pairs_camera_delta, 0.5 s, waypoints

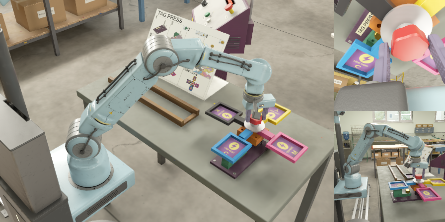R 292 26 1272, 1 79 61, 99 -11 13, 48. Base. Camera 952, 0 -79 -62

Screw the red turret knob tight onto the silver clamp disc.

position x=+3 y=-1 z=+2 rotation rx=+0.0 ry=+1.8 rz=+1.9 grip=-16 | base forward=+0 left=+1 turn_left=+0.0
